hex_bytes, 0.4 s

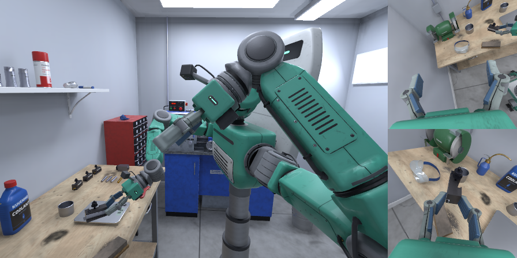R -310 434 626, -70 47 -54, -61 0 79, 28. L -45 96 329, -73 68 -7, 10 21 97, 116. Base. Camera 630, 0 20 98, 100 -2 0

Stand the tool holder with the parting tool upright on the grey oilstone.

48C7B18FBA568076D8FEF800800800800800800000800800800
